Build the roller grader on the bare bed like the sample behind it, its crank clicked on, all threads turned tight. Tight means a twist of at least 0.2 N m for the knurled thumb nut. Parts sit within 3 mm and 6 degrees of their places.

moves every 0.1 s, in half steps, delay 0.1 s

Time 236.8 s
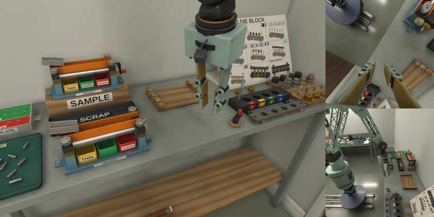C534 R541588392513597519424498565034e546404318

R579514526506490489500
R564512522505492491500
R544508515503496492500
R530506511502498494500
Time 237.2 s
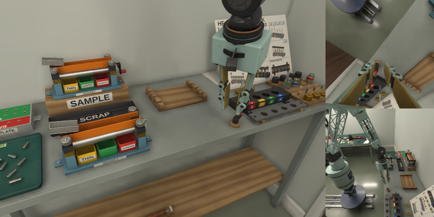C534 R559592398516596523419500559034e554406324

hold
R503498502
hold
hold
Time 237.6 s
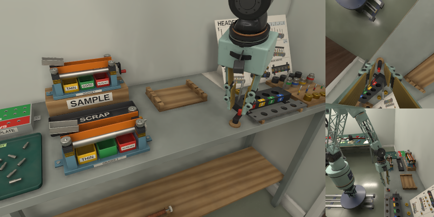C534 R563593399518596523419501558034e556407325

R503518505
R505536509
R507546513
R507542511
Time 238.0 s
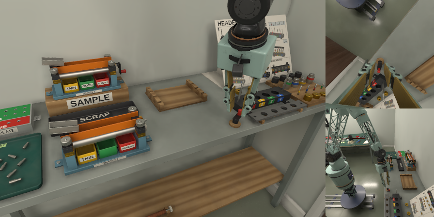C534 R564596400518595523419501559034e556410328

R505534509
R505530507
R505522507
R503518505
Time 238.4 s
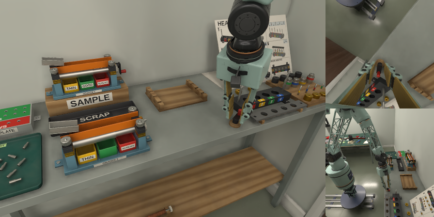C534 R565605402519595523419501559034e556416335

hold
hold
R500498500
hold
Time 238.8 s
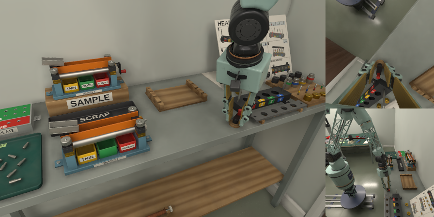C534 R565607403519595524419501559034e556418337

R502500501500500500476
hold
R500500500
hold
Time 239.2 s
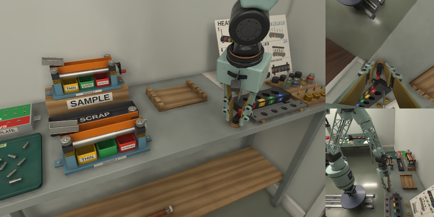C534 R566607403519595524419501559033e556418337

hold
hold
hold
hold
R500480500
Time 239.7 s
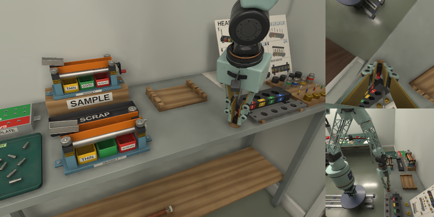C534 R565607403519595524419501559019e556418337

R500460500
R498458499
R497470500499500502500
R494484498496502505500
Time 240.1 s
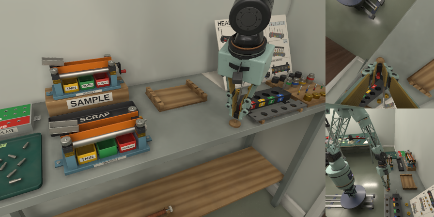C534 R565600403518595524419501559019e557413332

R488492496497504508500
R484498498495502509500
R484496498494502511500
R486496499496504512500
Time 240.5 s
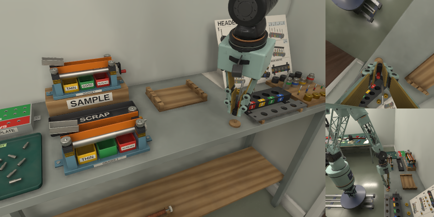C534 R563598402515597521420499560019e557411330

R484496498496504512500
R481498495494504513500
R477500494492504517500
R475502496491504518500
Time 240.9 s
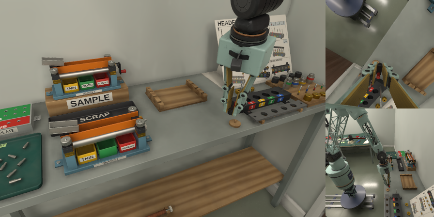C534 R559597401507598517422495563019e559411330

R474502497491504518500
R475502496492504517500
R474502495491504518500
R469502494490506520500
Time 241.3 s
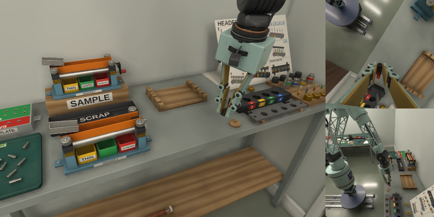C534 R554597400496599511425490566019e562412331

R464502494487506523500
R461502492486506524500
R459502493483508528500
R447502489478510534500
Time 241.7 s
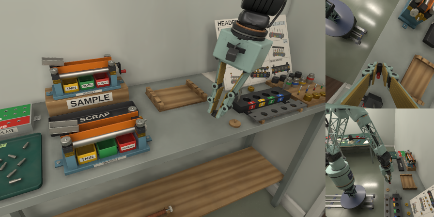C534 R546597399482598502430486570019e564414334

R433504488472512542500
R424504486469514546500
R424502486467514548500
R426500488464512548500
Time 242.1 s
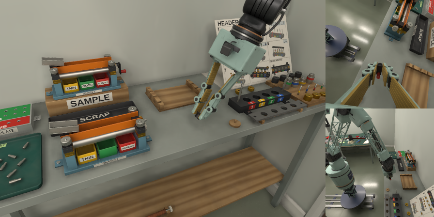C534 R532598397458590487441484579019e569423343

R426502488463512547500
R427504486463512547500
R428502484464510546500
R434502486465508541500
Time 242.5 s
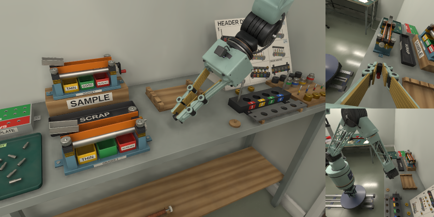C534 R516598394432567471452489587019e572440358

R444504487468508534500
R460504489476506527500
R475502493484504518500
R489500494491502508500
